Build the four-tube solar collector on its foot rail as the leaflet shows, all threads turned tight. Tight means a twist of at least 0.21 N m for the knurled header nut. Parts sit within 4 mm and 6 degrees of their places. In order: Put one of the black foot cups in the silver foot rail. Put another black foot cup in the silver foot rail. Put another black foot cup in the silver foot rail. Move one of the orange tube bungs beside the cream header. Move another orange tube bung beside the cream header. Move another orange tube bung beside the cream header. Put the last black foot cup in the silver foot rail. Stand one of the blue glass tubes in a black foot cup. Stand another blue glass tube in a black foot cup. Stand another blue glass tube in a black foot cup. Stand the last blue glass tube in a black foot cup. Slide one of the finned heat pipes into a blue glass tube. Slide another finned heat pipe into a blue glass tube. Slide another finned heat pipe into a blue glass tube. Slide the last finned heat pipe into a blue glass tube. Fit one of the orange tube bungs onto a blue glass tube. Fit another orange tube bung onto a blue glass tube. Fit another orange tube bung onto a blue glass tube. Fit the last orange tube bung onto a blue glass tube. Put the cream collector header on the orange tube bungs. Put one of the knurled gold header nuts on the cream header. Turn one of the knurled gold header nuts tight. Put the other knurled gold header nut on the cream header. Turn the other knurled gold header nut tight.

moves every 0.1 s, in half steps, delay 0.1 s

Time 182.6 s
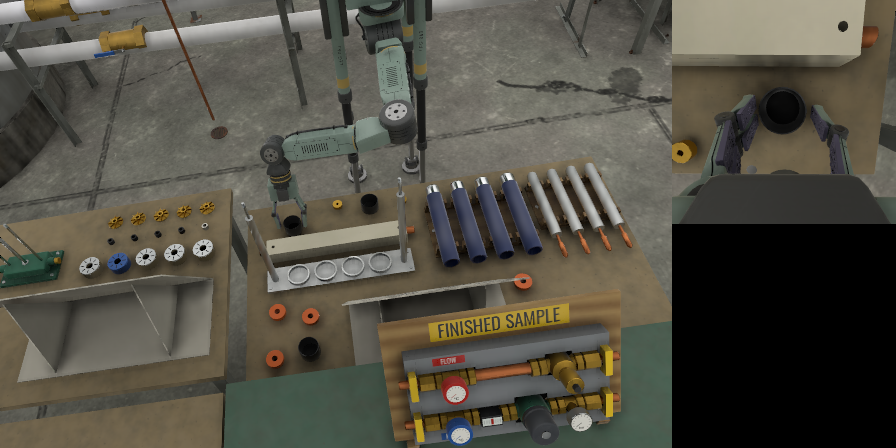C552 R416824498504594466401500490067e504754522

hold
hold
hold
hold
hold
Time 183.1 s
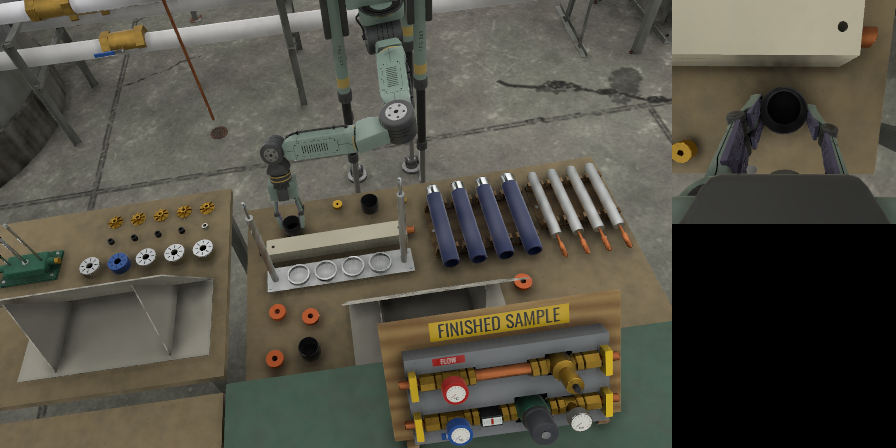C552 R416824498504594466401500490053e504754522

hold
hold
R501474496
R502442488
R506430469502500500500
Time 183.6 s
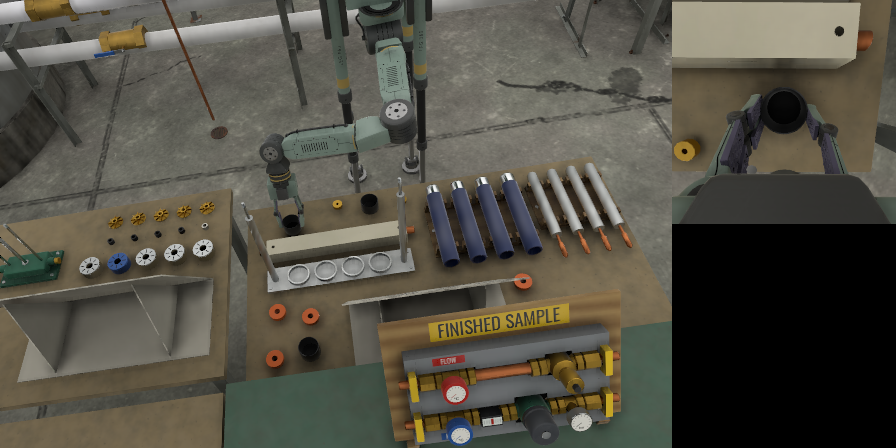C552 R416821498503594466401500490053e504753522

R511438445e510464499
R514456421502502502500e508470499
R516468407e508482501
R517482399498502502500e502498500
R515492397494502501500e492498499
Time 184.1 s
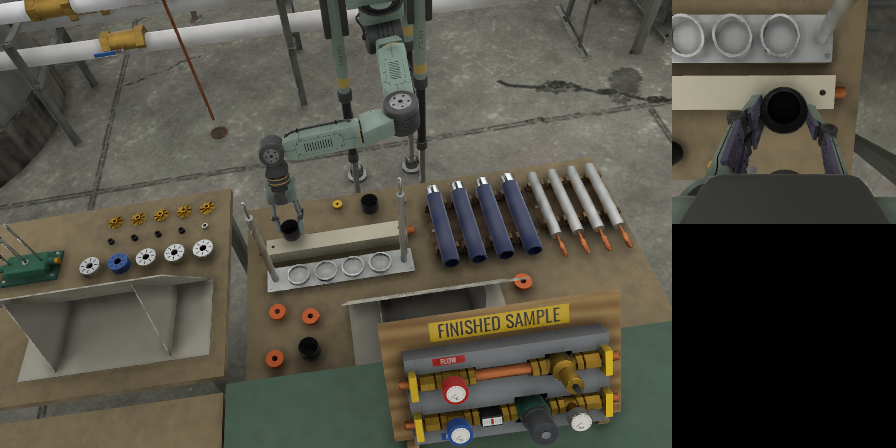C552 R420808480502595468400499491053e506747522

R513506397e478506497
R511512403498498500500e468506498
R506520424e464508497
R503528444498498498500
R502534470
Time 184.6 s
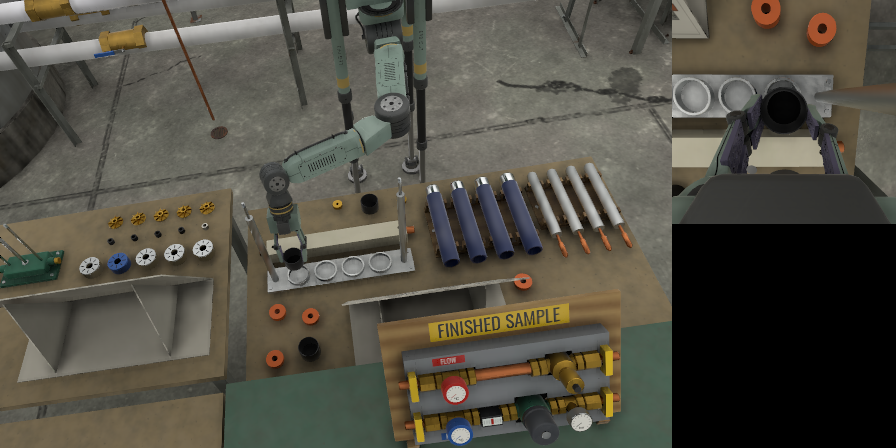C552 R423810456503594466400499490053e500747522

R501532490
R500522500
R500510500
hold
hold
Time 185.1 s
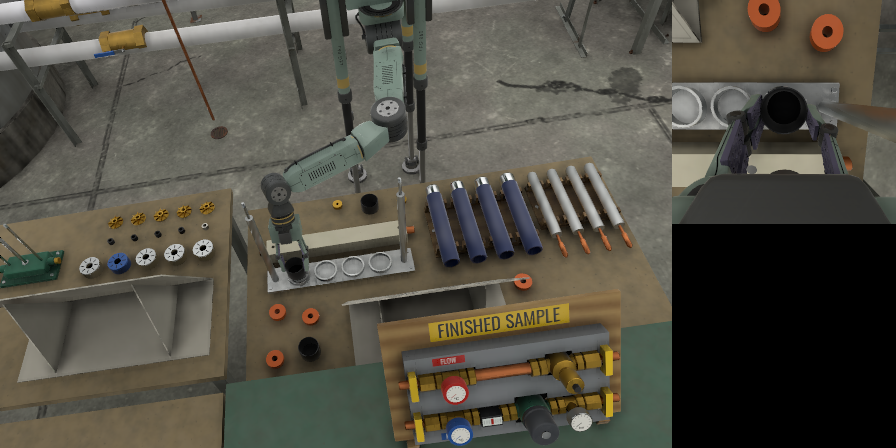C552 R423816453503594466400500490053e497751522

hold
hold
hold
R500496500
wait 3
R500502500
R502506500502500500500
R502510500
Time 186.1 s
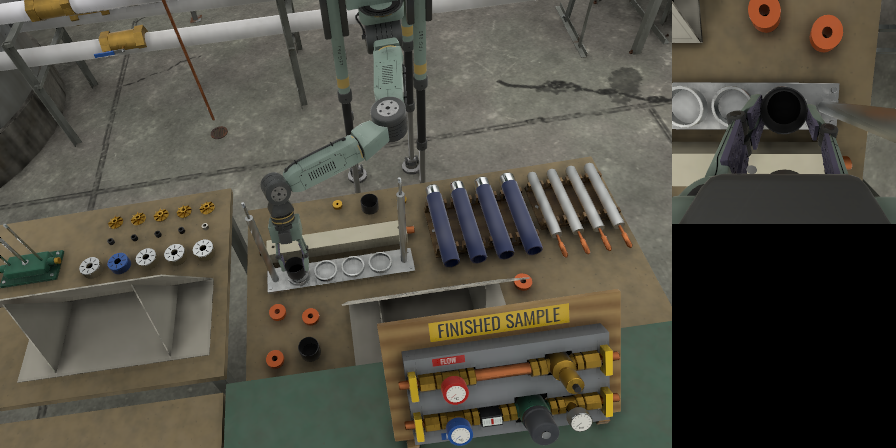C552 R423815453503594466400500490053e497751522

R502512500502500500500
R502512500
R502512500
R502512500
R500512500
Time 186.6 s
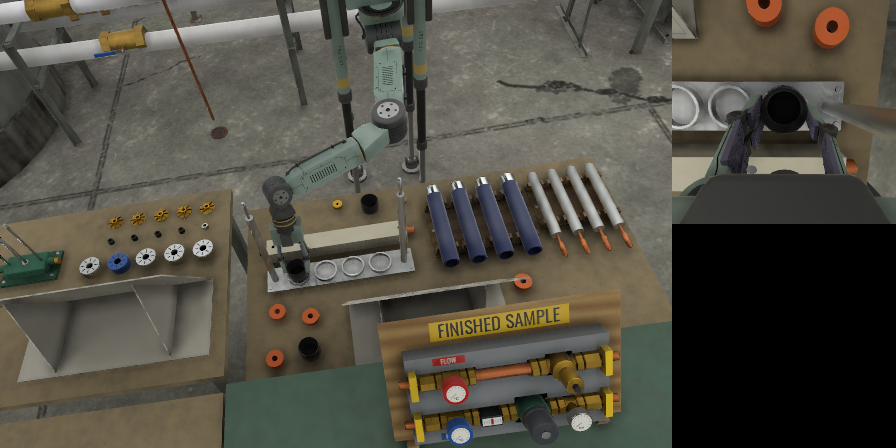C552 R423818454503594467400500490053e497752522

R500510500
R500510500
R500508500
hold
hold
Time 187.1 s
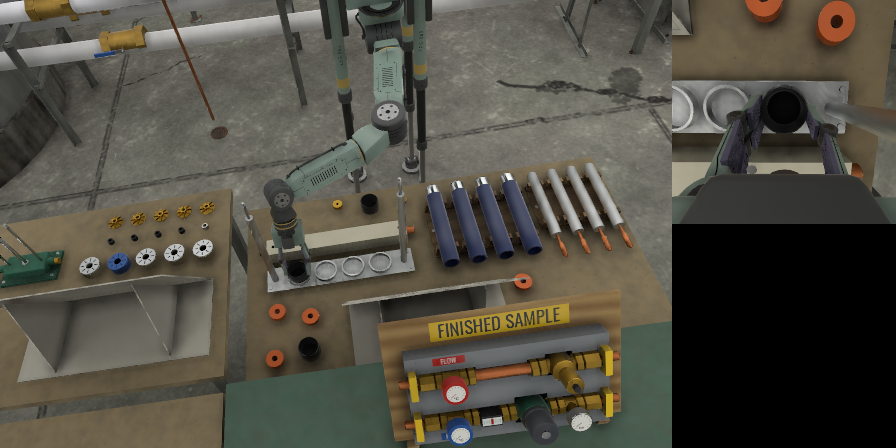C552 R424821453503594467400500490053e497754522

R500502500502500500510
hold
hold
hold
R500482502
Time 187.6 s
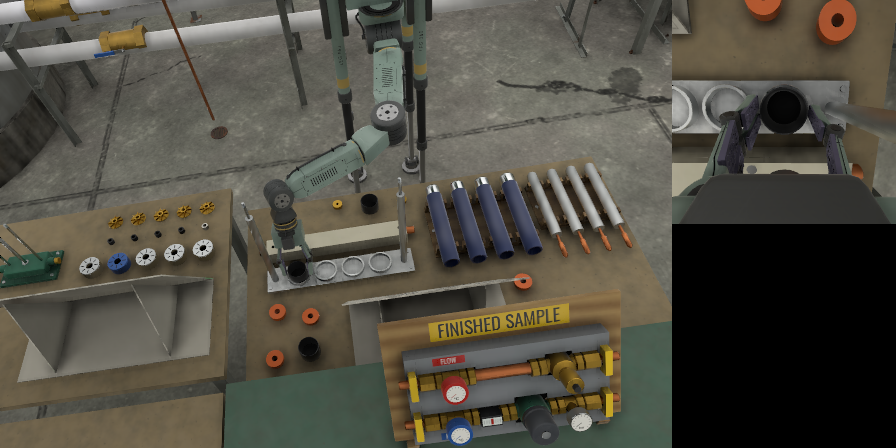C552 R423821453503594467400500490063e497754522

R499450506e504470497
R497426520e516454498
R496418544
R493424568
R491428584
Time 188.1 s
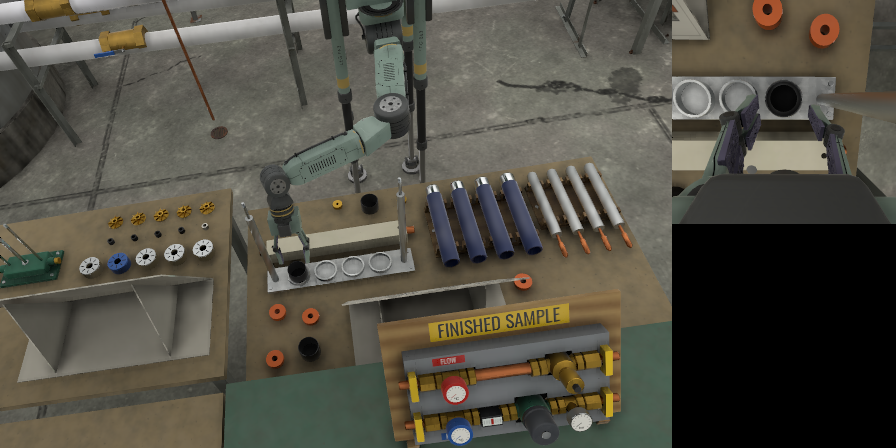C552 R423808458503594467400500490063e500747522

R490430590e526458503
R492432592
R492432592
R490430591
R490430591e501460504
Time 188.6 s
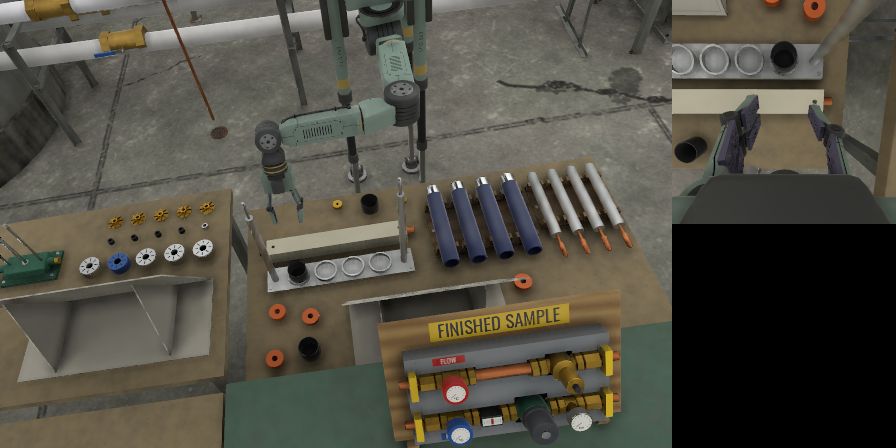C552 R421790481503594467400500490063e507737523

R490432590e496460503
R491434586e493460505
R492446574e493448509
R495462554e494444511
R497480526e497464508
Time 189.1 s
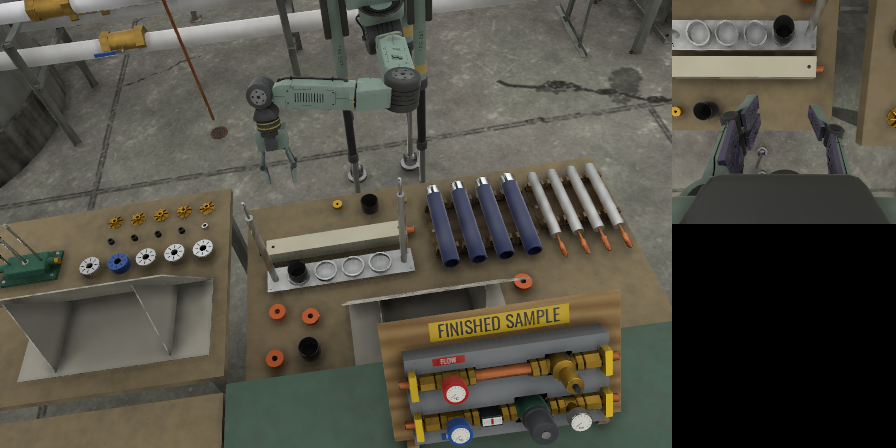C552 R419773502503594467400500490063e506726524

hold
hold
hold
B500499500
B502496500
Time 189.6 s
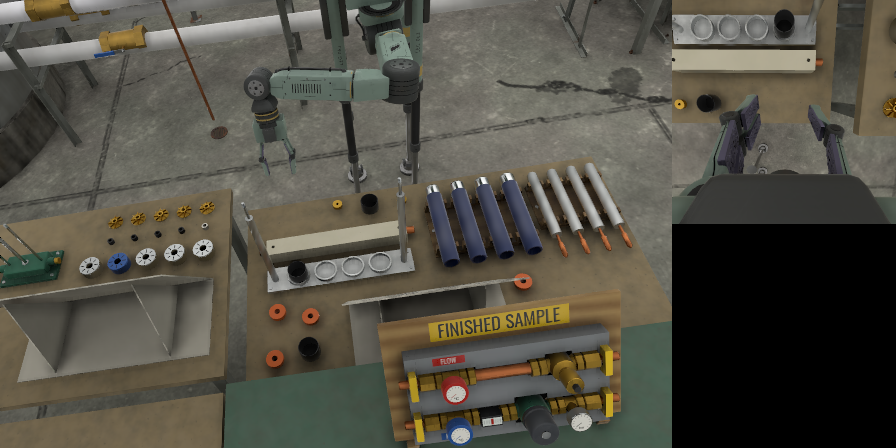C552 R418771506503594467400500490063e506722525

B505491500
B508485500
B510479500
B512474500
B515470500
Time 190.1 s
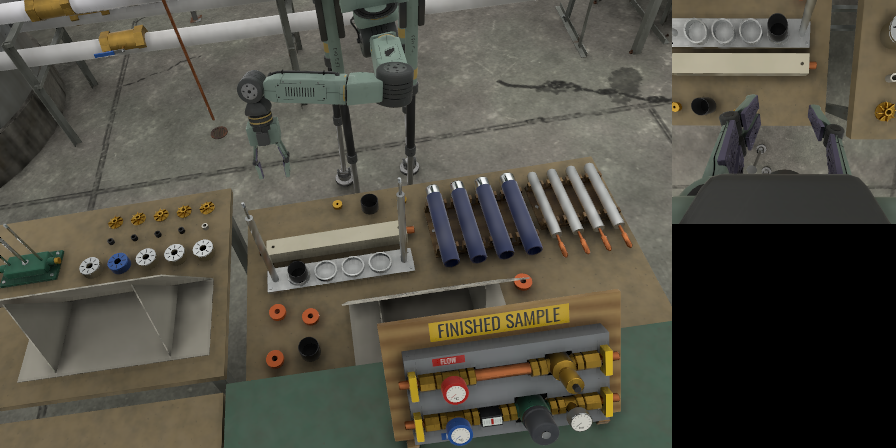C552 R413771502503595467400500490063e501722522

B517467500
B519463500
B519461500
B520458500
B522456500
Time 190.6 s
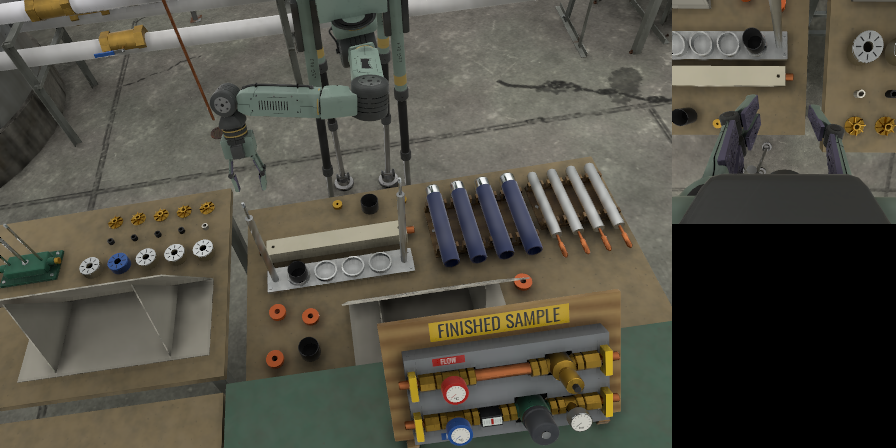C552 R396771492503595468400500490063e484722511

B522455500
B522456500
B522456500
B521458500
B519460500
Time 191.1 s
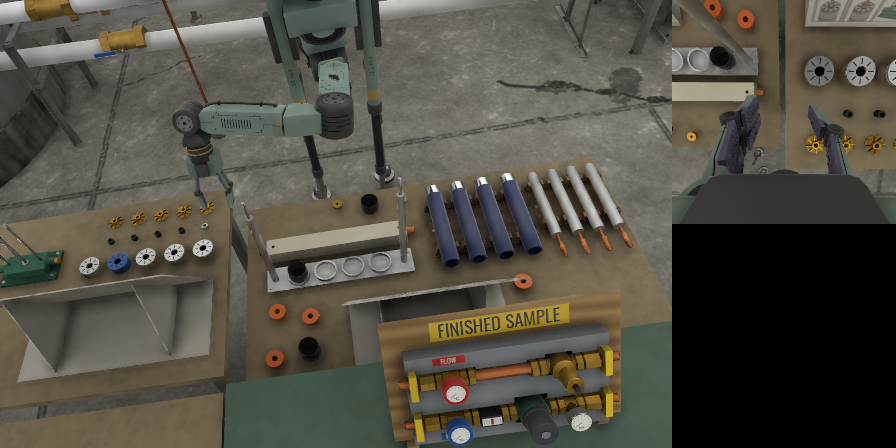C552 R374771478503595467400500490063e462722497

B518462500
B517466500
B516469500
B514473500
B511478500
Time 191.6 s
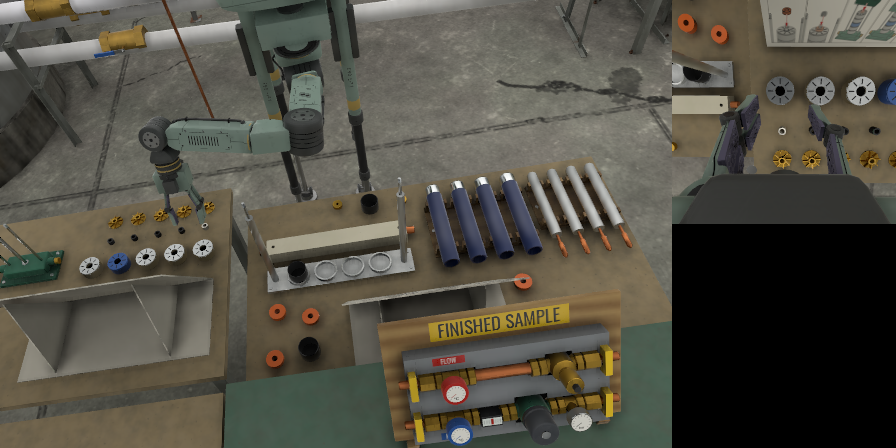C552 R356771466503595468400500490063e444722486

B508483500
B505489500
B503494500
hold
hold
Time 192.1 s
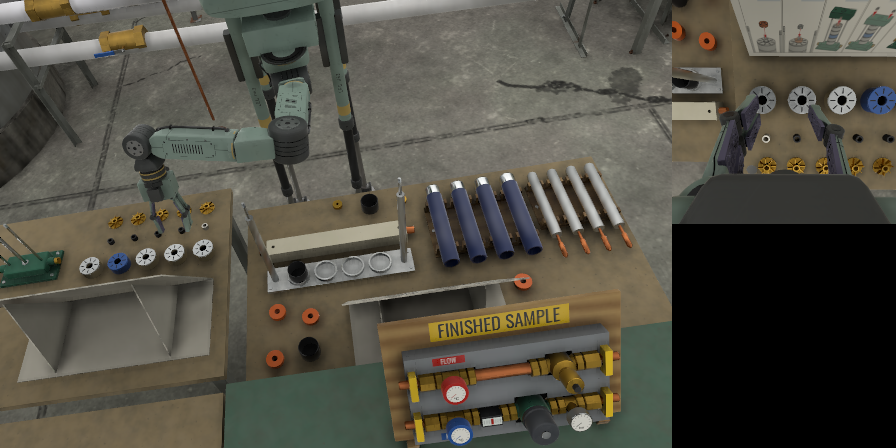C552 R349771462503595468400500490063e437722481

R506498501500500500507
R533488506502498498500
R565478511504496497500
R589468514506496497500e576486518
R601464515508496497500e588488524
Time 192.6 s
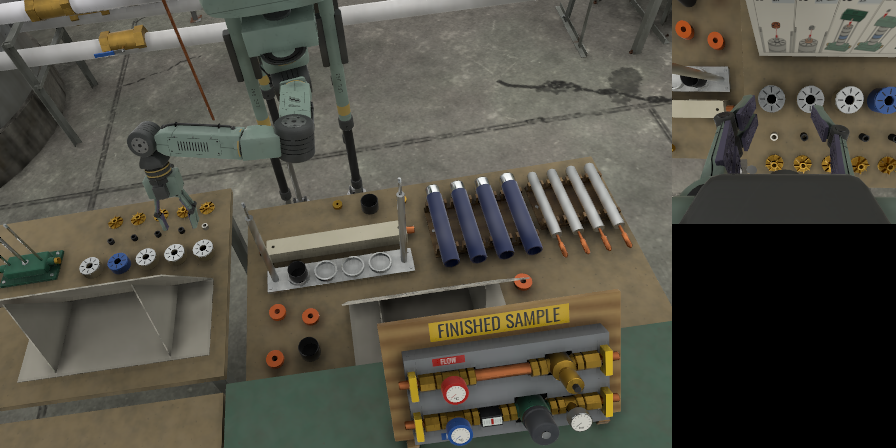C552 R355768463505595469401501489070e442721482

R605464516508494497500e590470536
R605464516509494495500e589458546
R606460508509496495500e586464550
R600460495509500495500e577486544
R596460472509504495500e568498539
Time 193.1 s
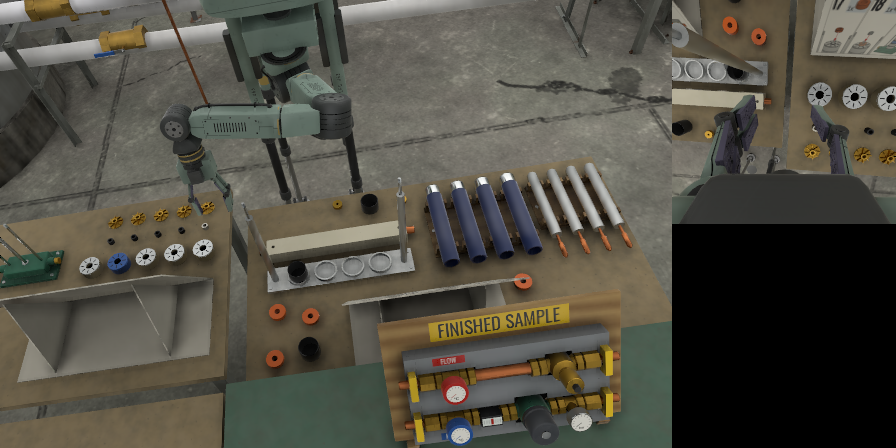C552 R382759466508597475401505485070e466714492

R591458451507508495500
R575458433504514497500
R563462417502518498500
R555470406500518498500e508504503
R549482402500518498500e498504498
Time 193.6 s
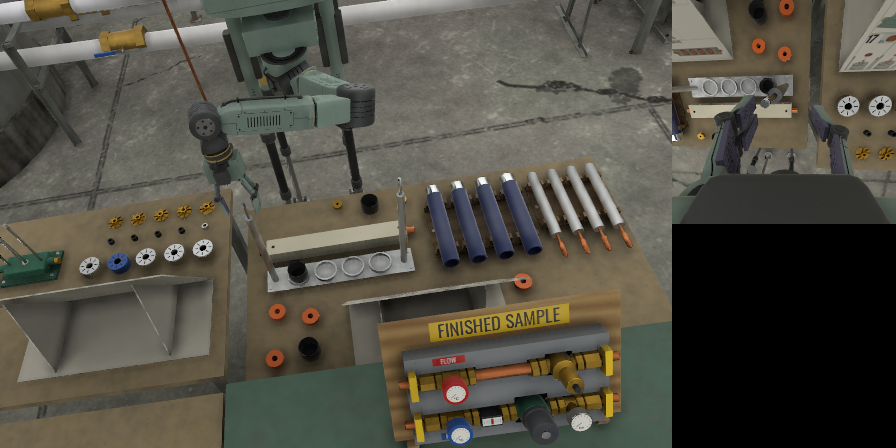C552 R404748453508598479400507495070e478715499

R545502401498514500500e497512494
R542528407496510501500e499526490
R540554412494506501500e505536491
R536574422492500501500e509544491
R530586437492496501500e511548493
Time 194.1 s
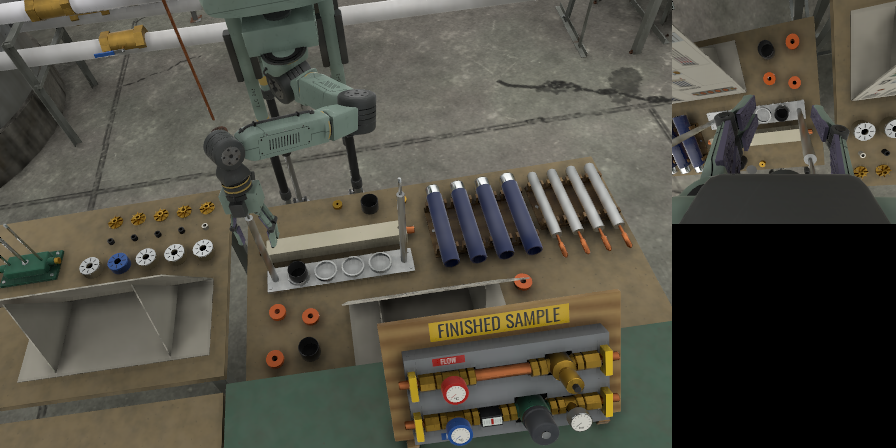C552 R416751428505597478400507506070e478720497

R527594445494494503500e513552496
R525596447494492503500e509552495
R525598447492492503500e507552495
R525600447492492503500e505566495
R525598449493492505500e499570492
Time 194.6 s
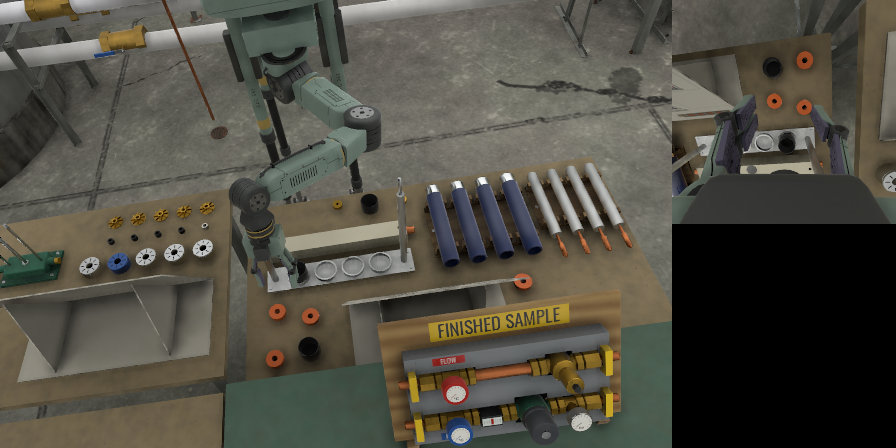C552 R424775413505596473400505501070e480733495

R525598449493492505500e499562494
R525596449492492503500
R525594451492492503500
R522590452494492503500
R517572462496494501500
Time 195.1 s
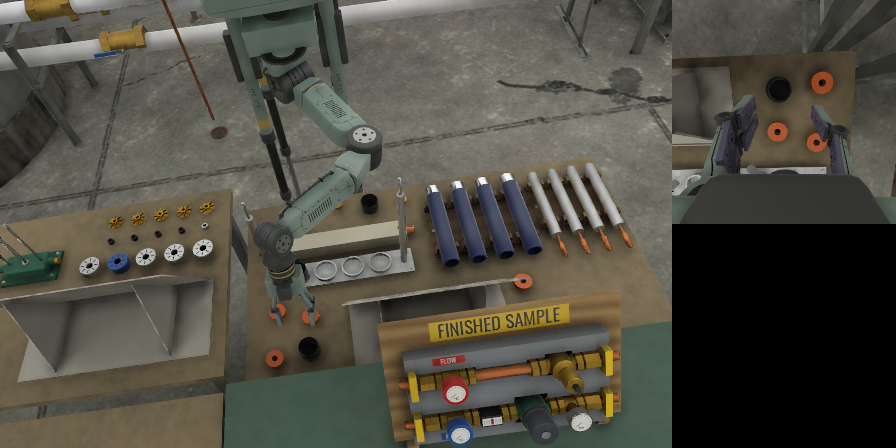C552 R431800400504595469400502493070e479749494

R509548475496496501500e490522497
R504526486e496510499
Re500500500
hold
hold
